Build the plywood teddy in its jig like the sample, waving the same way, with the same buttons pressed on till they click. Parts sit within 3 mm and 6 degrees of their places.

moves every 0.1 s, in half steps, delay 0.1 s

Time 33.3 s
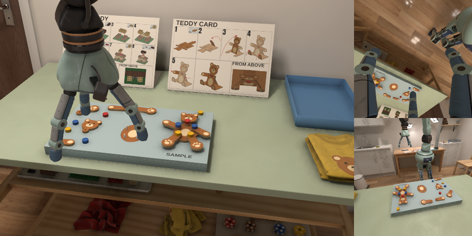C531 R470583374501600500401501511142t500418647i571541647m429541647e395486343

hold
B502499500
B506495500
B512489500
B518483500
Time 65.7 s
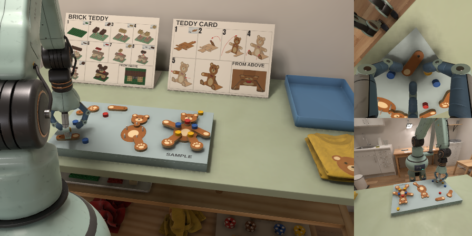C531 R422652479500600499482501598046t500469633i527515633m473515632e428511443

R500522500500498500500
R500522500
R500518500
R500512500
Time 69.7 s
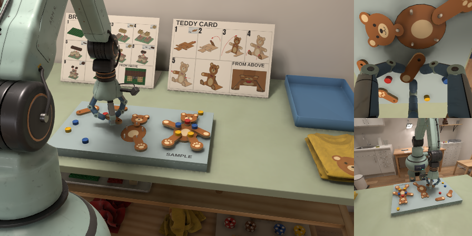C531 R453650494501600500440500420034t500474633i520512632m479513632e444515446

R504510502500488500500
R503514501
hold
hold
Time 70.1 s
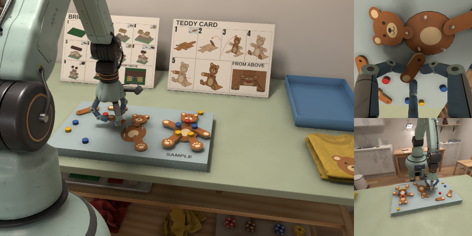C531 R454652494501600500447500415034t500474633i520512632m479513632e445516447

hold
hold
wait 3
R513502501500504500500
R524504501500508500500
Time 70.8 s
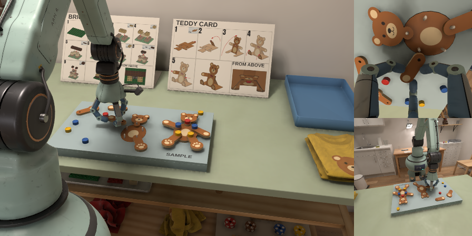C531 R454652494501600500447501415034t500474633i520512632m479513632e446516447

R519506500500506500500
R506506498
R500508500
R500510500
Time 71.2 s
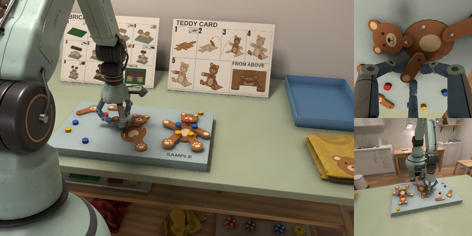C531 R457653494501600500444501417034t500474633i520512632m479513632e447518448

R500514500
R500516500
R500514500
R500512500
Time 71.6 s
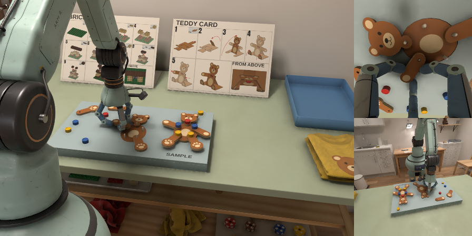C531 R457656494501600500444501417033t500474633i520512632m479513632e447520449

R500508500
R500504500
hold
hold
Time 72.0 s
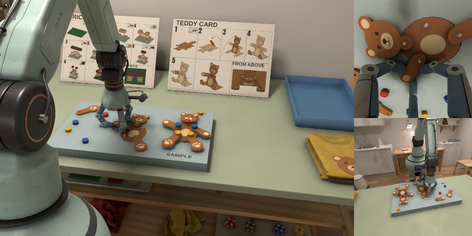C531 R457657494501600500444501417034t500474633i520512632m479513632e447520450

Rt500501499i500499500m501498500
Rt500500501i499500500m501500500
Rt500498500i502501500m498501500
Rt500496500i504502500m496502500
Rt500494500i507503500m494503500
Rt500494500m494502500
hold
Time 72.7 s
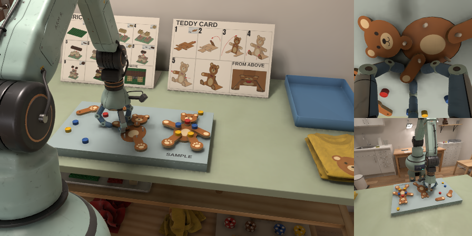C531 R457657494501600500444501417042t500470632i524514632m476515632e447520450

Ri503501501m496501501
R500492500i502501501
R500474500
R498464508500506500500t500502500m501500500
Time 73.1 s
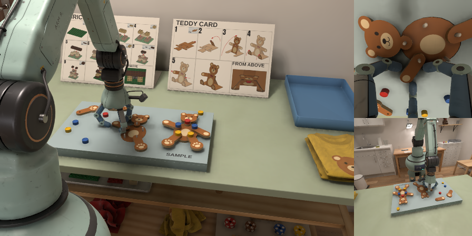C531 R457656494501600500444501417049t500467632i527516633m472516633e447519449

R496464524500516500500i499500500
R492476555500532500500
R488490590500550500500
R485498607498562501500
